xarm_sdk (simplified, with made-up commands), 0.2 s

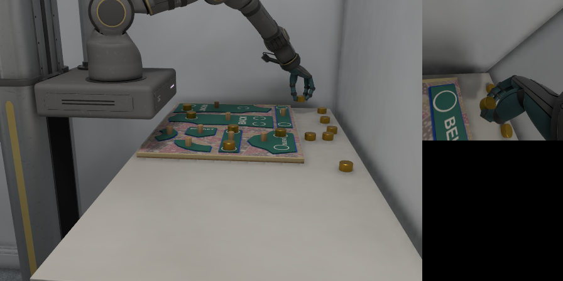R 547 375 62, 1 0 -100, 86 51 0, 24, tips 12 22 105, 18 58 106, 4 58 105. Base. Camera 423 -1047 365, -11 94 -31, 99 12 0
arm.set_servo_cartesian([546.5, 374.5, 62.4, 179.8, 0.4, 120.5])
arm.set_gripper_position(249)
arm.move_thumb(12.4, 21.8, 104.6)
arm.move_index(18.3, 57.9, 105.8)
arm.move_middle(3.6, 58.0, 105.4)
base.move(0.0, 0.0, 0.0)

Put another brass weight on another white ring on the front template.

arm.set_servo_cartesian([485.0, 379.8, 74.8, 180.0, 0.4, 120.5])
arm.set_gripper_position(93)
arm.move_thumb(13.6, 35.0, 101.4)
arm.move_index(17.8, 48.6, 102.8)
arm.move_middle(3.5, 54.5, 104.4)
base.move(-0.1, 0.0, 0.0)
